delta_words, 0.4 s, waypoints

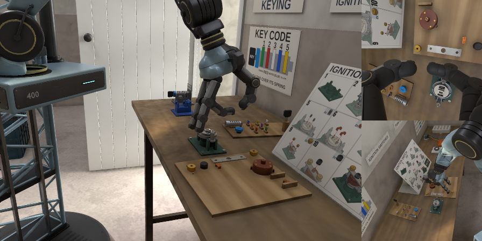R 158 231 755, 40 91 -8, -87 35 -34, 16, tips 0 -20 158, 30 124 157, 0 19 160, -30 122 159. Camera 376, 1 33 94, 100 -3 0

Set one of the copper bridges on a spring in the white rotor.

R right 87 down 52 near 111 tipaway 2 ccw 2 tipleft 16 close 1t500500500i500500500m500500500r500503497
